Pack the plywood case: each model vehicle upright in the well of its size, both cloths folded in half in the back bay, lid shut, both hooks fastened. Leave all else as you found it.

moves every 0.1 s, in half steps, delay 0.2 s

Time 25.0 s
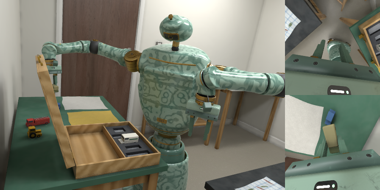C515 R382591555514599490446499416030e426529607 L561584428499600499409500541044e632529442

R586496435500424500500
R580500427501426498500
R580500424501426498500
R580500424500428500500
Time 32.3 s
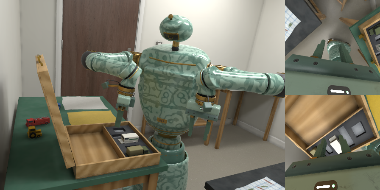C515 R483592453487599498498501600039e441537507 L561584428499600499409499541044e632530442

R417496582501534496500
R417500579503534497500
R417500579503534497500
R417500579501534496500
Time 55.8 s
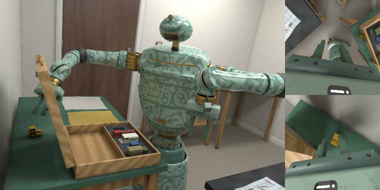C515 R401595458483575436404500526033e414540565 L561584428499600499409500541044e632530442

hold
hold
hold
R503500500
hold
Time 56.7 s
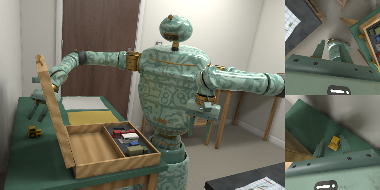C515 R400600456483574435403500525057e414543561 L561584428499600499409500541044e632530442

hold
hold
R502508501499498502500
R500528503499496502500
R499542504500496500500
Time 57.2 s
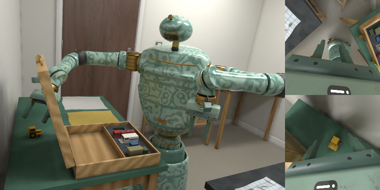C515 R399600456483574435403500525085e414542561 L561584428499600499409500541044e632530442

R499546502
R502544501
R502540501
R500528500
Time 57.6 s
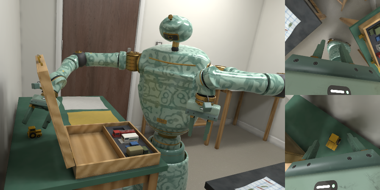C515 R399608456484574435403500523085e414545561 L561584428499600499409500541044e632530442

R500514500
hold
hold
hold
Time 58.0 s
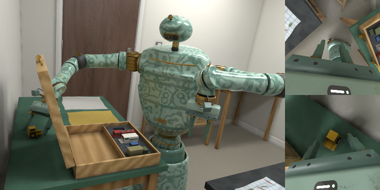C515 R399614456484574435403500523085e414548559 L561584428499600499409500541044e632530442

R502498501500500500497
hold
R499498502500500500497
hold
R500498500500500500497
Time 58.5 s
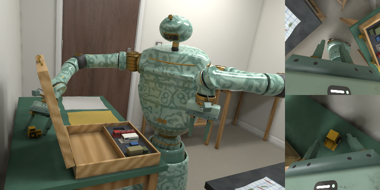C515 R400614456484574435403500523082e414548559 L561584428499600499409500541044e632530442

hold
R502498501500500500497
hold
R502500501500500500497
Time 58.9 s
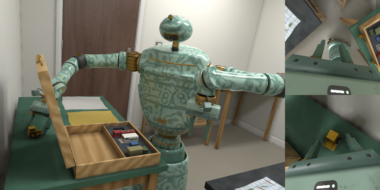C515 R399614456485574435403500523076e414548559 L561584428499600499409500541044e632530442

hold
R500500500500500500497
hold
R500498500500500500497
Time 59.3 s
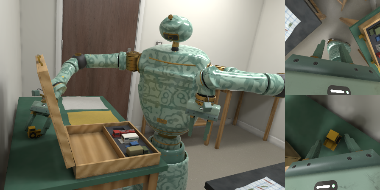C515 R400614456485574435403500523070e414548559 L561584428499600499409500541044e632530442

R502498501
R502498501500500500497
hold
R500498500500500500497
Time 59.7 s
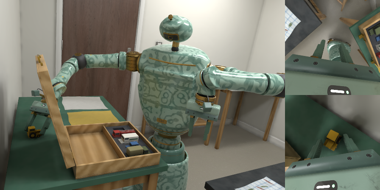C515 R399614456485574435403500523064e414548559 L561584428499600499409500541044e632530442

hold
R502498501500500500497
hold
R499500502499500502497
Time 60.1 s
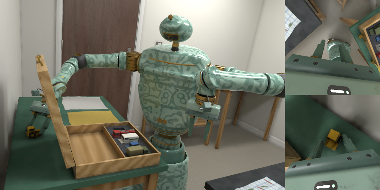C515 R399614456485574435403500523058e414548559 L561584428499600499409500541044e632530442

hold
R500500500500500500497
R502498501
R502498501500500500497
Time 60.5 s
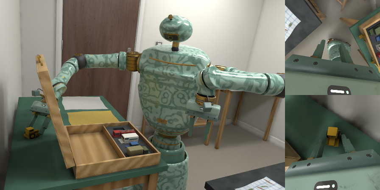C515 R399614456484574435403500523052e414548559 L561584428499600499409500541044e632530442

hold
R500498500500500500497
hold
R502498501500500500497
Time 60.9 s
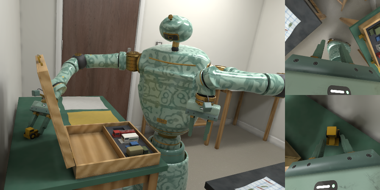C515 R400614456484574435403500523046e414548559 L561584428499600499409500541044e632530442

Re500492497
R499500502500500500497
R500498500
R500498503
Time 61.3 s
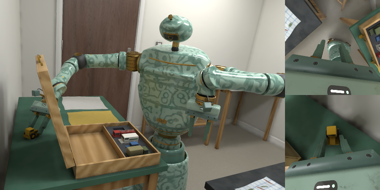C515 R400614456484574435403500523040e414547559 L561584428499600499409500541044e632530442

R492496515
R482494530
R477494538
R478498540
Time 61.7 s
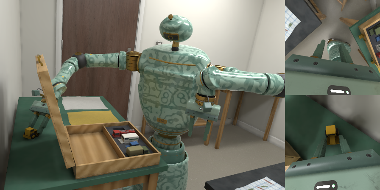C515 R399614457484574435403500523039e414547560 L561584428499600499409500541044e632530442

R481502534
R485504527
R491502516
hold
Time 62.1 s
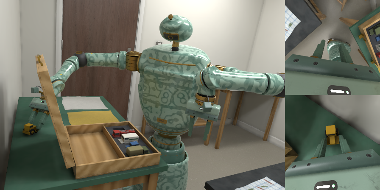C515 R394614465484574435403500523039e414546567 L561584428499600499409500541044e632530442

hold
hold
R502498501500500500540
R502498501500500500540
R500498500500500500535
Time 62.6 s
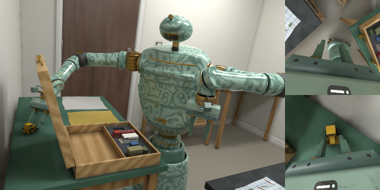C515 R393614467484574435403500523039e414546569 L561584428499600499409500541044e632530442

hold
hold
hold
R502486501
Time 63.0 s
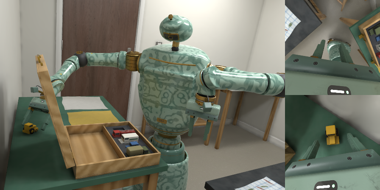C515 R393614467484574435403500523085e414546568 L561584428499600499409500541044e632530442

R502462501
R500448500504502498500
R500456500511508494500
R500472500519512490500
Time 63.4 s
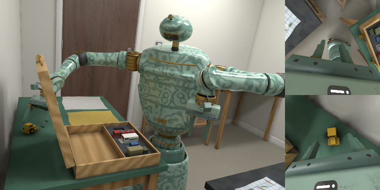C515 R393609467484575435403500523085e414545569 L561584428499600499409500541044e632530442

R500486500525516490500e499476462
R503492500528518490500e501470453
R502492501529518488500e504466447
R502492501529518488500e508456443
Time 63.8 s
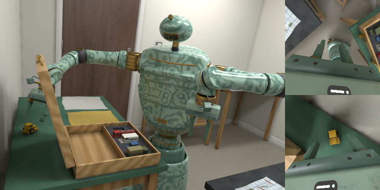C515 R393604467484584448406502533085e414541565 L561584428499600499409500541044e632530442

R506496500527518487500e514438432
R504492498525516490500e524420430
R499490502518512495500e523434446
R496492505e514466472
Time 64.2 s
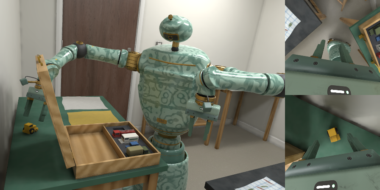C515 R394603466487594468411503545085e415531553 L561584428499600499409500541044e632530442

Re504492493
hold
hold
hold
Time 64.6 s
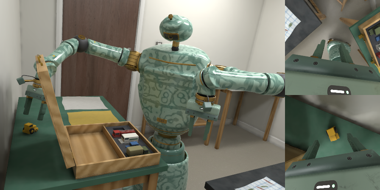C515 R393602467487596474413501549085e418522546 L561584428499600499409500541044e632529442

hold
R502498501500500500497
R502498501500500500496
R502498501500500500497
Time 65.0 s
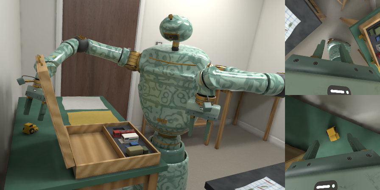C515 R393602467487596474413501549085e418522546 L561584428499600499409500541044e632529442

hold
R500500500500500500497
R500500500
R500500500500500500497
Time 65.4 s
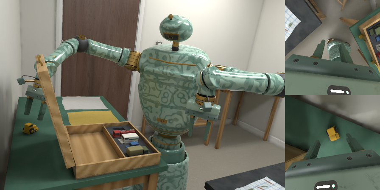C515 R393602467487596475413501549076e418522546 L561584428499600499409500541044e632529442

R502498501
R502498501500500500497
hold
R500498500499500502497
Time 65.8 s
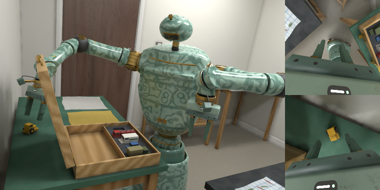C515 R393602467487596475413501549070e418522546 L561584428499600499409500541044e632529442

hold
R500498503500500500497
hold
R500500500500500500497
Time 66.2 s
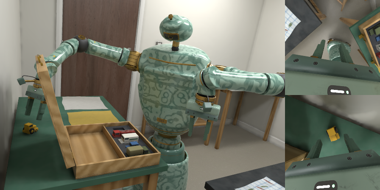C515 R393602467487596474413501549064e418522546 L561584428499600499409500541044e632529442

hold
R502498501500500500497
hold
R500498503500500500497
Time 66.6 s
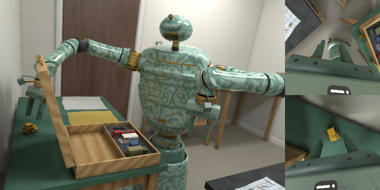C515 R393602467487596474413501549058e418522546 L561584428499600499409500541044e632529442

R500500500
R498500499497498500500
R498500496492494503500e492514515
R497502495488490505500e489524525
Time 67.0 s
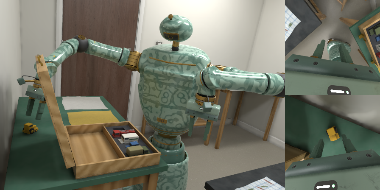C515 R393602467487596474413501549055e418522546 L561584428499600499409500541044e632529442

R494504489482486508500e486534531
R493504486478484513500e488530535
R494504489478482513497
R495508490481484510500
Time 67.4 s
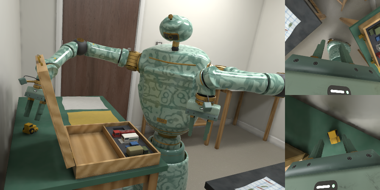C515 R392603465485592463409502541055e416527550 L561584428499600499409500541044e632529442

R497522492488490505500
R497536495493496502500
R498540496
R500536500
